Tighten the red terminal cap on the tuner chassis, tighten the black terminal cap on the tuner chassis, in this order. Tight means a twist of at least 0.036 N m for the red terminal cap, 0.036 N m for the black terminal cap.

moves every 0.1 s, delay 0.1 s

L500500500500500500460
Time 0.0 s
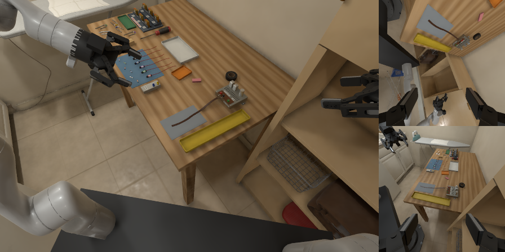C556 R580578327449562560574495568085e593519206 L460591361584554496524470592086e404514295

L506503503501499502460
L516508507502498504460
L528514511503497507500
L536520517504495511500
L541523518504494512460
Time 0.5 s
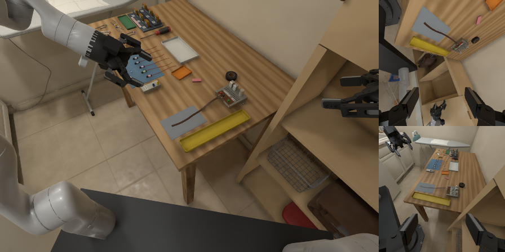C556 R580578327449562560574495568085e593519206 L468595365580560500523469592077e407513294

L541523518505494512460
L539524518505494512463
L539525518505494512500
L538525518505494511500
L536523516505495510500
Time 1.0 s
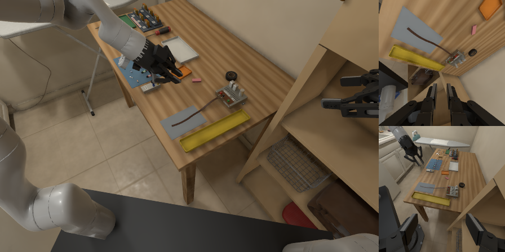C556 R580578327449562560574495567085e593519205 L491609375565575511522467592019e413514299

L533522515505495510500
L531521515505495509500
L531521514504495509500
L531523514504495509500
L532523514505496509500
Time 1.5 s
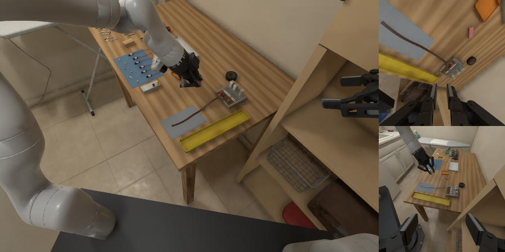C556 R580578327449562560574495567085e593519205 L508622383549584521520465591019e425517310

L531524514504496509500
L530524513504496509500
L528523512504496508500
L524519511504496507500
L516514509503497505500
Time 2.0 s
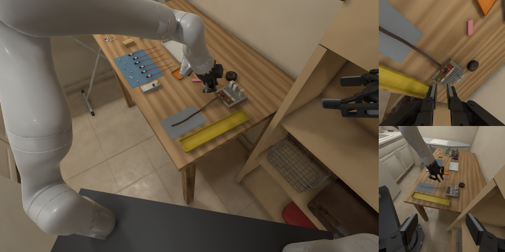C556 R580578327449562560574495568085e593519206 L525634390535589530520462590019e447523317

L509509505502498503500
L504505503501499502500
hold
hold
hold
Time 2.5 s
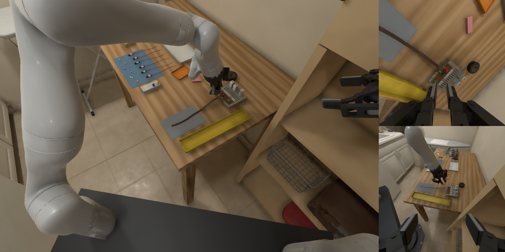C556 R580578327449562560574495568085e593519206 L529638392530590532520461590019e457527318

L500500500
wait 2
L501503503497499503500
L502506507494497505500
L504509511491496507500
L504511512489496508500
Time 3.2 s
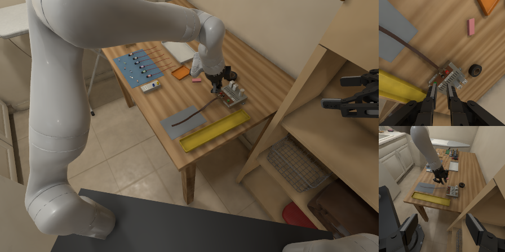C556 R579578327449562560574495568085e593519205 L529639394524593527519468593019e459529320

L505513513489496509500
L504514513490496509500
L505514512490497508500
L505514511491497507500
L503515511492497507500
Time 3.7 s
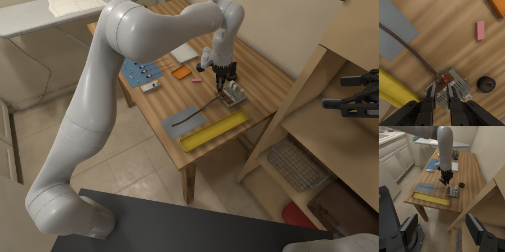C556 R580578327449562560574495567085e593519205 L532646401508599510515489598019e472547335

L502515508493497506500
L502514506494497504500
L501513504
L500511502499500501500
L500508501
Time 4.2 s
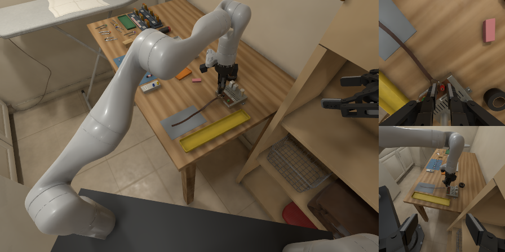C556 R580578327449562560574495568085e593519205 L533653404500600500512500599019e481566345

L500506500
L500503500
L500501500
hold
hold
hold
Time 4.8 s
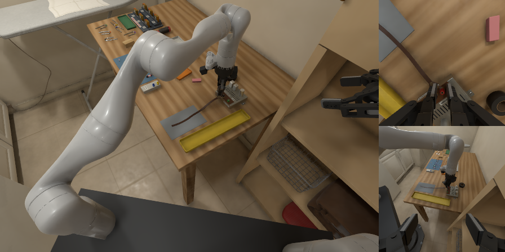C556 R580578327449562560574495568085e593519206 L533655404500600500512500599019e481567346

L500500500500500500481
hold
hold
hold
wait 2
L500500500500502500500
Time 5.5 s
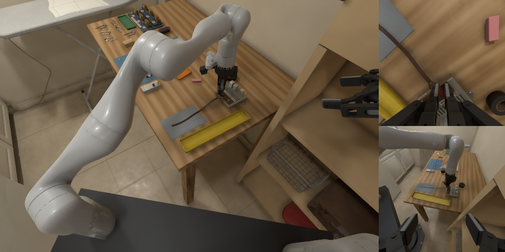C556 R580578327449562560574495568085e593519206 L533655404500600500512500599009e481567346

L500500500500512500500
L500500501500522500500
L501500501500526500500
L501500501500526500500
L501500501500526500500
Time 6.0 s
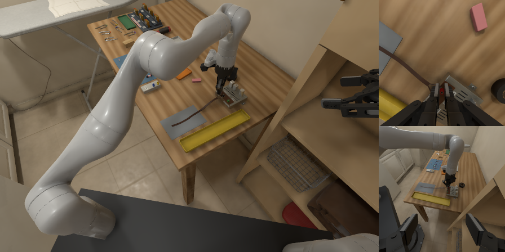C556 R580578327449562560574495568085e593519205 L533655404500600500539500592009e480568346

L501500501500526500500
L501500501499526500500
L501500501499526500500
L501500500500527500500e492504508
L501500500500528500500e489505511
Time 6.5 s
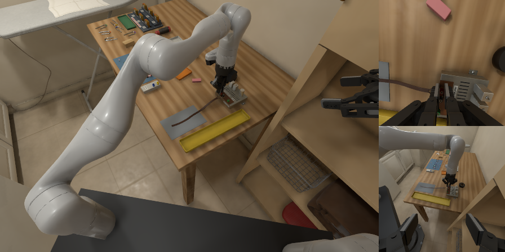C556 R580578327449562560574495568085e593519205 L534655405500600500579500562009e480570348

L502501500499528500500e490508512
L502501500499528500500e490509512
L502501500499528500500e491510511
L502500499499528500500e492510510
L502500499499529500500e493510510
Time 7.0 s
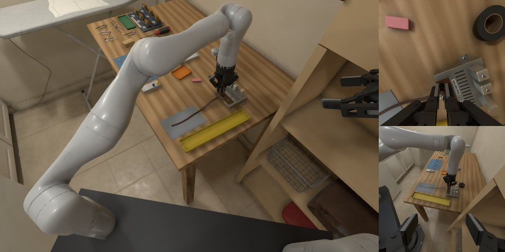C556 R580578327449562560574495568085e593519205 L535655406500600500599500512009e475574354

L502500499499529500500e494511509
L501500499499524500500e495510507
L501500499499512500500
L500500499500503500500
hold
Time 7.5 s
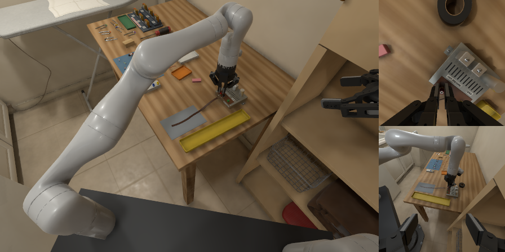C556 R580578327449562560574495568085e593519205 L535655405500600500595500468009e473580358

hold
L500500500499499500510
L500500500499500500507
L500500499500500500500
hold
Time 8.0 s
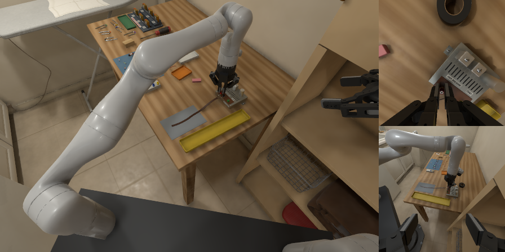C556 R580578327449562560574495568085e593519205 L535655405500600500595500467010e473580358

L500500501
hold
L500500500500495500500
L499500499500484500500e501493496
L498500499500475500500e503487493
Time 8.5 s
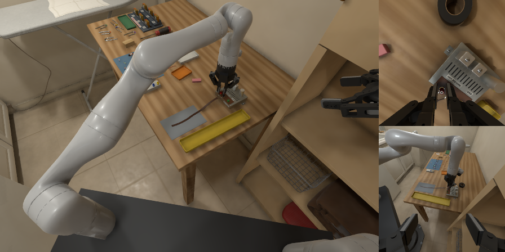C556 R580578327449562560574495568085e593519206 L535655405500600500596500471016e473579358

L499499499500472500500e504487491
L499500500500471500500e506489491
L498499500500471500500e506489490
L498500500500471500500e507490489
L499500500500471500500e509490489
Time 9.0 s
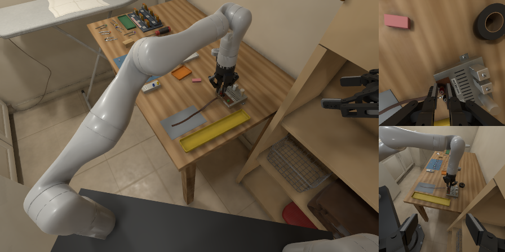C556 R580578327449562560574495568085e593519206 L534655405500600500597500523016e475573353

L499499500500472500500e509492488
L499499499500472500500e510493488
L499500499500471500500e511493487
L499500499500471500500e512495487
L499500499500472500500e512497487
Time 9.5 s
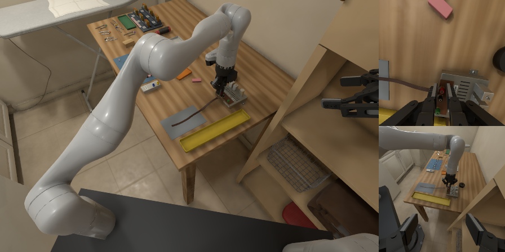C556 R580578327449562560574495568085e593519206 L534655405500600500570500571016e481569347

L499500499500473500500e512498488
L500500499501474500500e510498490
L500500499501474500500
L499500499500476500500
L499500499500485500500
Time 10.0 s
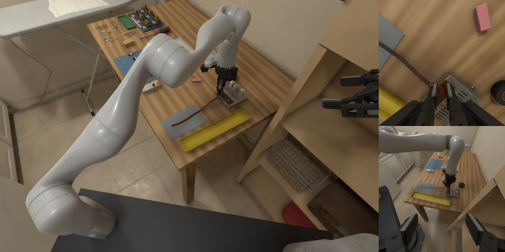C556 R580578327449562560574495568085e593519206 L533655404500600500525500597016e486568341

L500500499500494500500
hold
hold
L500501500500501501484
hold
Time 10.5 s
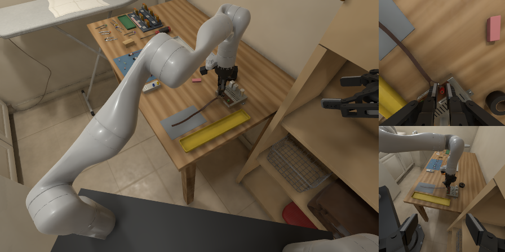C556 R580578327449562560574495568085e593519206 L533655404500600500510500599016e486567341

hold
hold
hold
hold
L500499500500501499500
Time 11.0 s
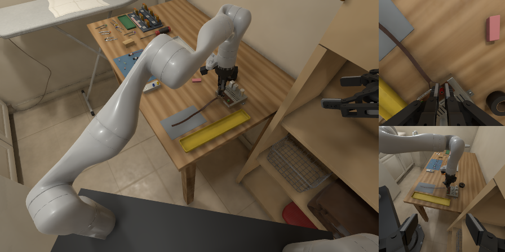C556 R580578327449562560574495568085e593519205 L533656404500600500511500599009e487568341

L500499500500510500500
L500499501500520500500
L500499501500525500500
L501499501499526500500
L501499501499526500500
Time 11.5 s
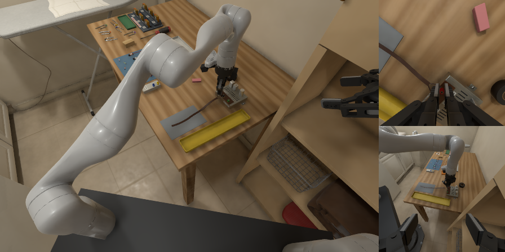C556 R580578327449562560574495568085e593519205 L533656404500600500536500593009e486568342

L501499501500525500500
L501499501500525499500
L501499501500526499500
L501499500500526500500
L501499500500525500500
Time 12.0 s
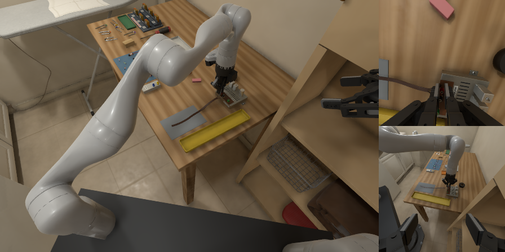C556 R580578327449562560574495568085e593519205 L534656405500600500576500564009e484569344

L501499500500525500500
L501499500500526500500
L501499500500526500500
L501499500500525500500
L501499500499525500500
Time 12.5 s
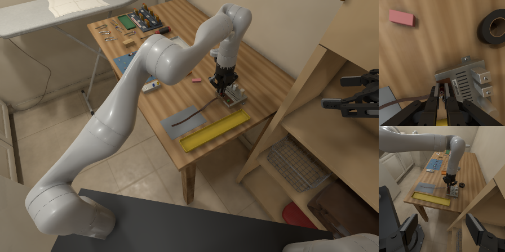C556 R580578327449562560574495568085e593519205 L534656405500600501598500520009e483570345

L501499500499526500500
L501499499500526500500
L501499499500524500500e502500498
L501499499500515500500
hold
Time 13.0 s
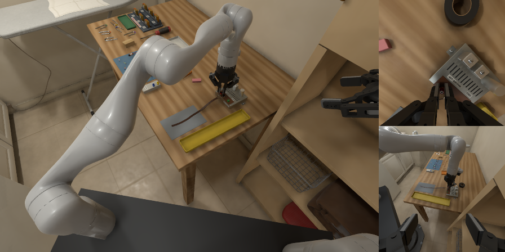C556 R580578327449562560574495568085e593519205 L535656405500600500596500472009e483571346

hold
L500499500500500500510
L500499500500500500507
hold
hold
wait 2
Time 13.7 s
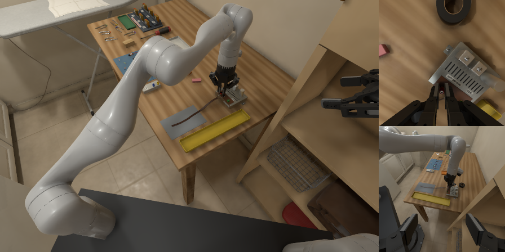C556 R580578327449562560574495568085e593519206 L535655405500600500594500467015e483571346

L499502500500499500500
L499502500500490500500
L499500500500480500500
L499499500500475500500
L499500499500474500500
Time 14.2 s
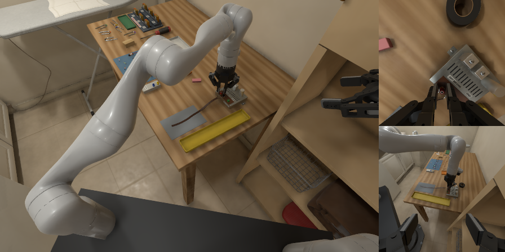C556 R580578327449562560574495568085e593519206 L535655405500600500598500482016e484570346

L498501500500474500500
L498501500499475500500
L499500500499475500500
L498500500500474500500
L499500499500474500500
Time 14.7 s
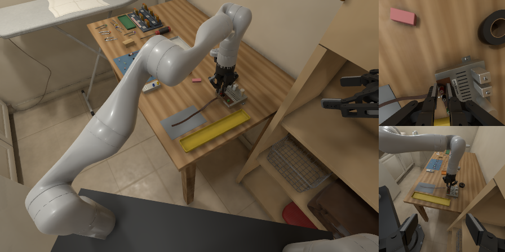C556 R580578327449562560574495568085e593519206 L534655405500600500595500531016e484570345

L499500499500475500500
L499500499500475500500
L499500499500474500500
L500500499500475500500
L500500499500475500500
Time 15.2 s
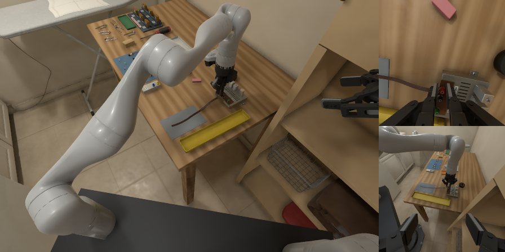C556 R580578327449562560574495568085e593519206 L534655405500600500568500573016e485569344

L499500499500474500500
L500499499501474500500
L500500499501475500500
L499500499500476500500
L499500499500484500500
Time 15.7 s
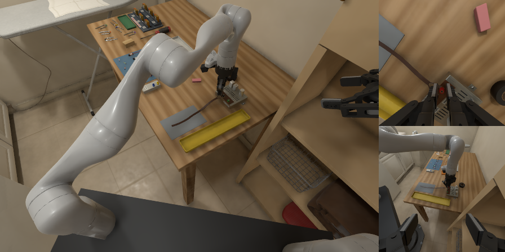C556 R580578327449562560574495568085e593519206 L534655404500600500525500597016e486568342

hold
hold
hold
L500500500500500500484
hold
hold
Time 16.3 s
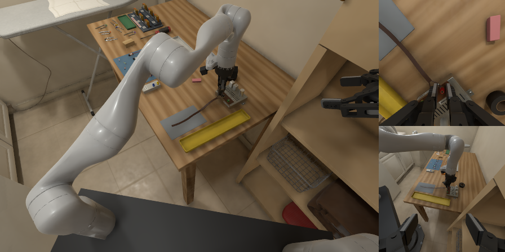C556 R580578327449562560574495568085e593519206 L533655404500600500511500599016e486567341

hold
hold
hold
L500500500499502500500
L500500500499510500500
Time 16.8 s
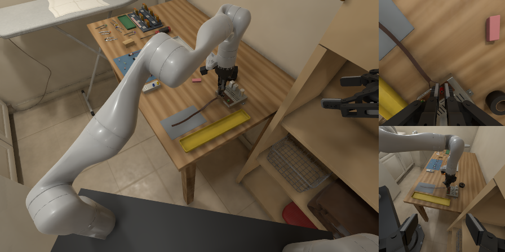C556 R580578327449562560574495568085e593519205 L533655404500600501511499599009e486567341

L500500501500520500500
L500501501500525500500
L500501501500526500500
L500501501500526500500e501502501
L500501501500526500500
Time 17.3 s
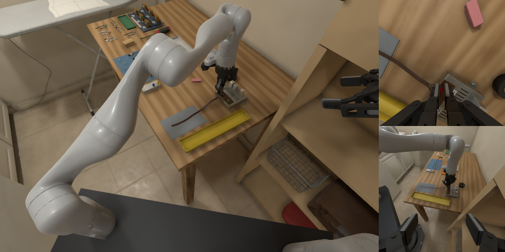C556 R580578327449562560574495568085e593519205 L534655404500600500545500589009e485568343

L501501501500525500500
L501501501500525500500
L501501501500526500500
L501501501500526500500
L501501501500525500500
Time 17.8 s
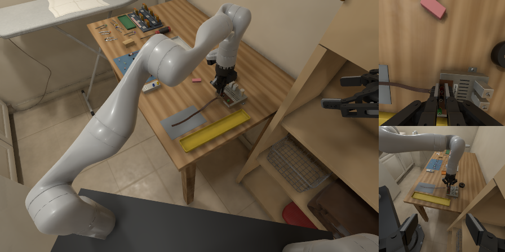C556 R580578327449562560574495568085e593519206 L534655405500600500583500556009e485569344

L501501501500525500500
L501501500500525500500
L501501500500526500500
L501501500500526500500
L501501500500525500500
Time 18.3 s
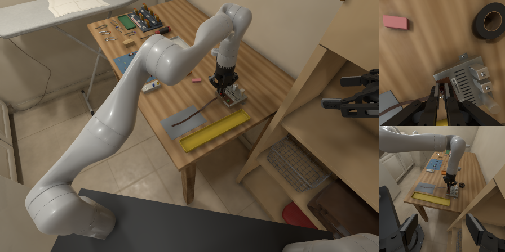C556 R580578327449562560574495568085e593519206 L535655405500600500600500505009e483570346

L501500500500525501500
L501500500500524500500
L501500500500516500500
hold
hold
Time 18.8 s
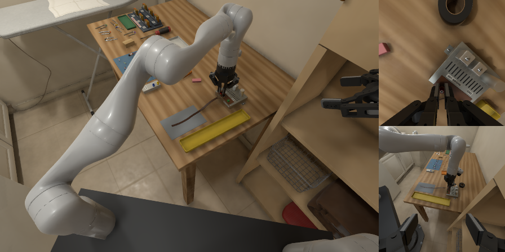C556 R580578327449562560574495568085e593519206 L535655405500600500595500468009e483571346

hold
L500500500500500500510
L500500500500500500507
hold
hold
hold
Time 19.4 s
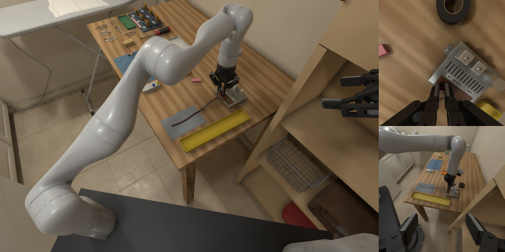C556 R580578327449562560574495568085e593519206 L535655405500600500594500467014e483571346

hold
L500500500500497500500
L500500500500487500500
L499500500500478500500
L499500500500474500500
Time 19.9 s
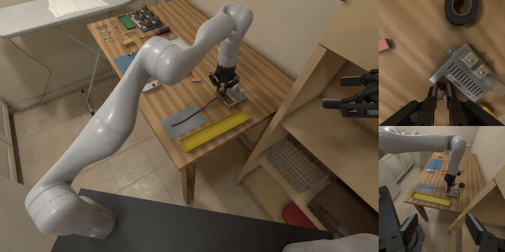C556 R580578327449562560574495568085e593519206 L535655405500600500598500480016e483571346

L499500500500474500500
L499499500500475500500
L499499500500474500500
L499500500500474499500
L499500500500475500500
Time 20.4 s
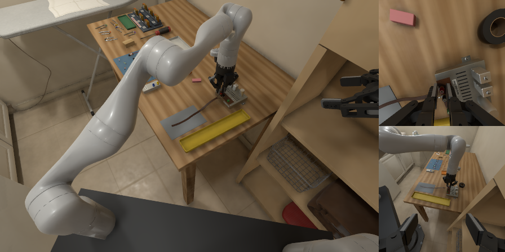C556 R580578327449562560574495568085e593519206 L534655405500600500594500535016e484570345

L498500500500475500500e504497494
L499501498500474500500e504496494
L499500499500474500500e502496496
L499499500500475500500
L499500499500475500500
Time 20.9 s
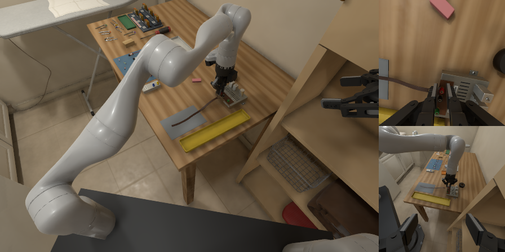C556 R580578327449562560574495568085e593519206 L534655405500600500569500572016e485569344

L499501498500475500500
L499500499500474500500
L500499500500474500500
L500499499500475500500
L500500498500478500500
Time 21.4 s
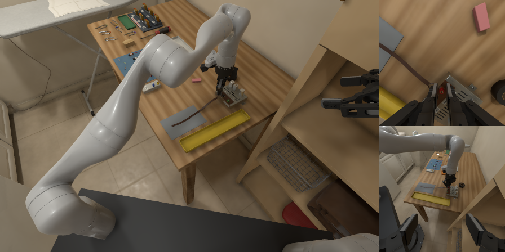C556 R580578327449562560574495568085e593519206 L533655404500600500527500596016e486568342

L500500499501488500500
L500500500
L500500500500500500500
hold
hold
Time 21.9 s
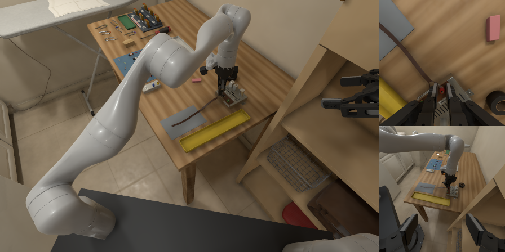C556 R580578327449562560574495568085e593519206 L533655404500600500511500599016e486567341

L500501500500500500484
hold
hold
hold
hold
hold
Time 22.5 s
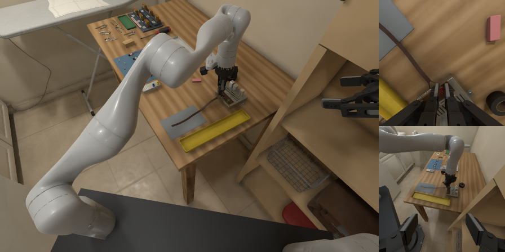C556 R580578327449562560574495568085e593519206 L533656404500600500511500599009e486568341

L500500500500504500500
L500500501500513500500
L500500501500522500500
L500500501500526500500
L500500501500526500500
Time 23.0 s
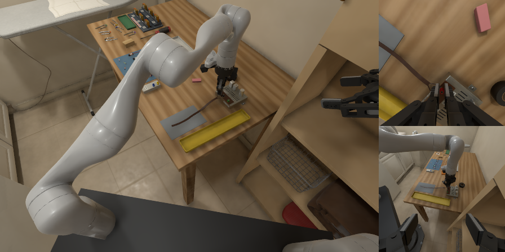C556 R580578327449562560574495568085e593519206 L533656404500600500534500594009e486568342

L501500501500525500500
L501500501500525500500
L501500501500525500500
L501500501500526500500
L501500501500526500500
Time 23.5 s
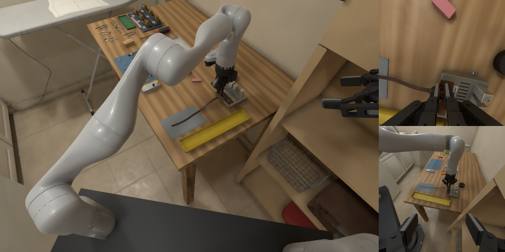C556 R580578327449562560574495568085e593519206 L534656405500600500575500566009e484568344

L501500501500525500500
L501500500500525500500
L501500500500526500500
L501500500500526500500
L501500500500526500500e502505501
